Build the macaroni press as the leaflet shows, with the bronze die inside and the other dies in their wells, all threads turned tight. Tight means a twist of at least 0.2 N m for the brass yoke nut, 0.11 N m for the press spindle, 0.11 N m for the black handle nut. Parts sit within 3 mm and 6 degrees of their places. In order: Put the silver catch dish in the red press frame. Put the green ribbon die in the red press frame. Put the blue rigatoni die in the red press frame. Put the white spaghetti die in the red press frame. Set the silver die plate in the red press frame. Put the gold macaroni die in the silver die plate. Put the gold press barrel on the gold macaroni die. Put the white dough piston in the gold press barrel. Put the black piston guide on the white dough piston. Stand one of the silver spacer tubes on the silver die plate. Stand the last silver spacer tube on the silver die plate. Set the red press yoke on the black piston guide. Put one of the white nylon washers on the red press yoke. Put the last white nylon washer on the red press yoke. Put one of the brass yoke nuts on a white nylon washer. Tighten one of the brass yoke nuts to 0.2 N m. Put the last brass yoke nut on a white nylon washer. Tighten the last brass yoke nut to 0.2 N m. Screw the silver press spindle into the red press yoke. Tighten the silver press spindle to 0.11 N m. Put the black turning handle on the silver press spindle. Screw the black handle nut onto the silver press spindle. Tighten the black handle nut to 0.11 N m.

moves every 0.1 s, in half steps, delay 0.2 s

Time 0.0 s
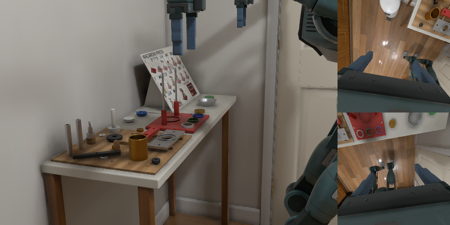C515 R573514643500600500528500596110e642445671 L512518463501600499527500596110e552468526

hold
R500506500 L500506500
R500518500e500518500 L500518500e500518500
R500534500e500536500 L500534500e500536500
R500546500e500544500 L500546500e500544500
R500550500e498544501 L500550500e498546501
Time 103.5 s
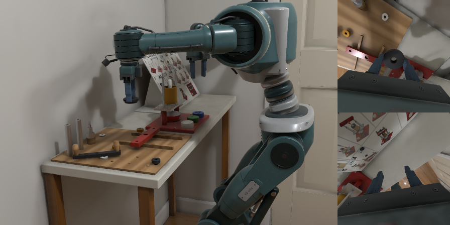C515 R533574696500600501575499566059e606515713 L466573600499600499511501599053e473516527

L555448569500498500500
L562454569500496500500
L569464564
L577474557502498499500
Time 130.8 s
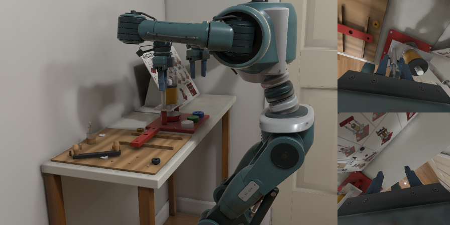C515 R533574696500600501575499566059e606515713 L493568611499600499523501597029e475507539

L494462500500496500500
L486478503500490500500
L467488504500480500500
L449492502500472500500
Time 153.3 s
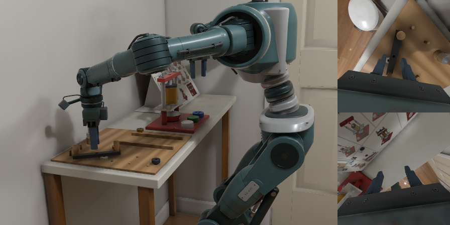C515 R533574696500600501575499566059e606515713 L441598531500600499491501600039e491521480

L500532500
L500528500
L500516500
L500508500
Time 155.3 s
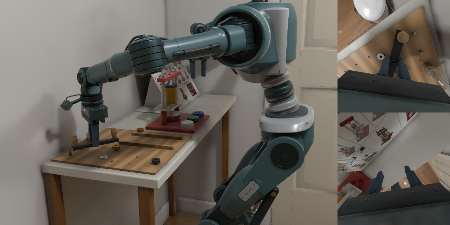C515 R533574696500600501575499566059e606515713 L439598537499600497450501587022e488522484

L494508524501464502500e486496520
L495512521499464503500e488500519
L494516519499464503500e490508519
L497522514501464502500
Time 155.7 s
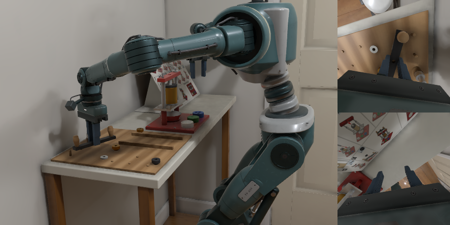C515 R533574696500600501575499566059e606515713 L438599541498600497430501572022e486522488

L499522509501468502500
L498518505498474501500
L499512503498484501500
hold
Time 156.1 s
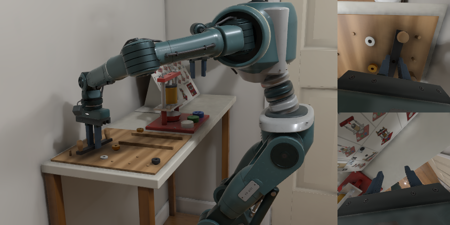C515 R533574696500600501575499566059e606515713 L437604544498600496413500550022e484525492

L500502500
L500506500
L500508500
L500506500
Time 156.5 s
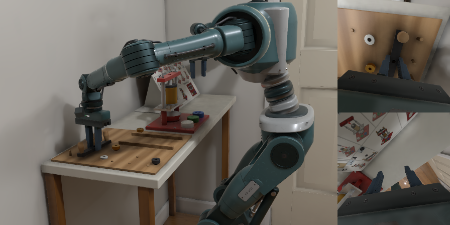C515 R533574696500600501575499566059e606515713 L437606545498600495412500548022e483526492

L500504500
hold
hold
L502502499500500500514
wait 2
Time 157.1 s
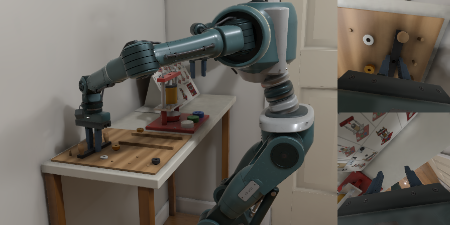C515 R533574696500600501575499566059e606515713 L437606545497600495412500548022e483526493

L500500500
hold
hold
hold
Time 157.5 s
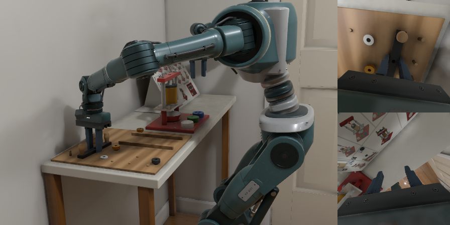C515 R533574696500600501575499566059e606515713 L437607544498600495412500548035e483526492

hold
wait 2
L500490500
L501480497
L504472492502506499500
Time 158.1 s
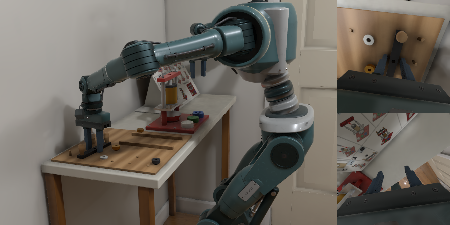C515 R533574696500600501575499566059e606515713 L437606545498600495412500548036e483526492

L510470486501512497500
L522470468501522497500
L533474451502530499504
L537486444504532499500
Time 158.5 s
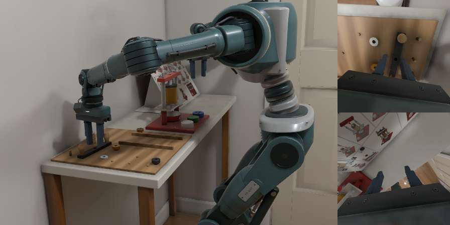C515 R533574696500600501575499566059e606515713 L439600542498600496416501554036e485524490

L536502446503530497500
L526514461501522497500
L513518478501514497500
L505510492
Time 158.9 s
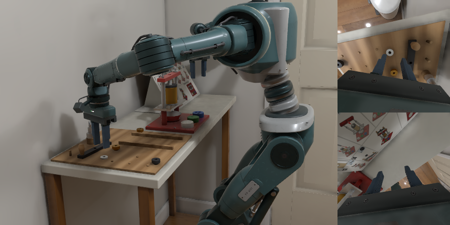C515 R533574696500600501575499566059e606515713 L447599530499600499431500573040e495522476

L501504497
hold
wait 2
L500504500
L500512500
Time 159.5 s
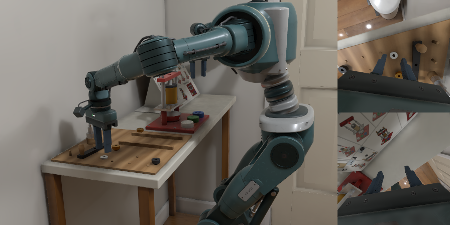C515 R533574696500600501575499566059e606515713 L448600529500600499433501574040e495522476

L500522500
L500528500
L500524500
L500516500
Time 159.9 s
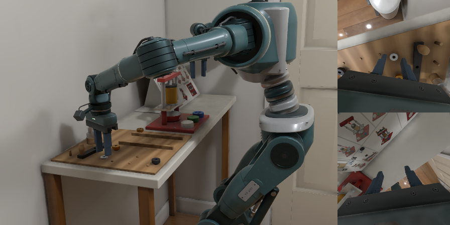C515 R533574696500600501575499566059e606515713 L448604529500600499433501574040e495523476

hold
L500502500499500503460
hold
L500502500500500500500
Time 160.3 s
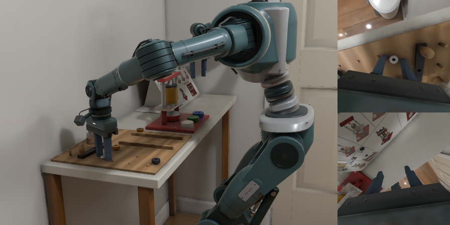C515 R533574696500600501575499566059e606515713 L448607529499600499433501574034e494524477

hold
hold
hold
L500490500
L501478502
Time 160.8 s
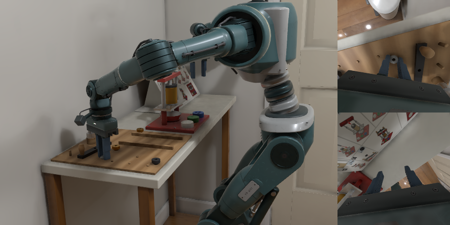C515 R533574696500600501575499566059e606515713 L448607529499600499433501574022e494524477

L506466511500504500500
L515460524500508500500
L525448544500512500500e493480505
L533438560500514500500
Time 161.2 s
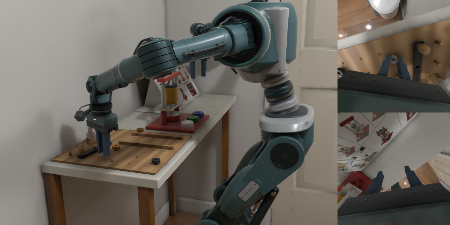C515 R533574696500600501575499566059e606515713 L449601530499600499435500576021e495522476

L538432569499516498500
L541436570499516498500
L542438574500516500500
L542438574500516500500
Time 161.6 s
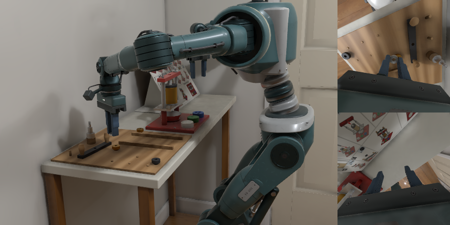C515 R533574696500600501575499566059e606515713 L456587544499600499443501582021e491518480

L543440576502516499500
L544442578501516497500e467470555
L544442578499516498500e467470559
L544444578500516500500e469476565
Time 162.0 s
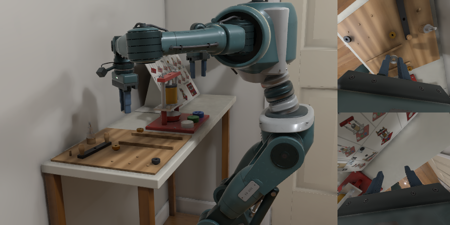C515 R533574696500600501575499566059e606515713 L466574561499600499454500589021e484513490

L544448580500518500500e471474571
L545452581500518500500e474468580
L546452583500516500500
L546454585502516499500
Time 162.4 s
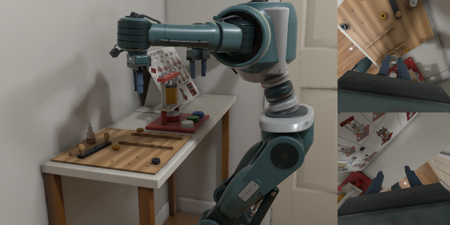C515 R533574696500600501575499566059e606515713 L475562578499600499466501594021e478507506

L546460585502516499500
L546466583500516500500
L544476580500514500500
L538488567500512500500
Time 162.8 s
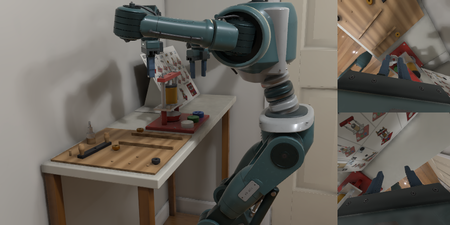C515 R533574696500600501575499566059e606515713 L486552597499600499478500598021e475501527

L526500546502508499500
L513508525502506499500
L505508509
hold
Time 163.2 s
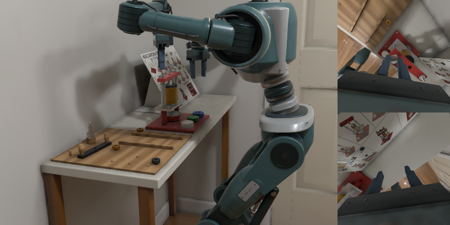C515 R533574696500600501575499566059e606515713 L493550610499600499486501599021e476500538

hold
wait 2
L497504499
L496508500500498500500
L498512501
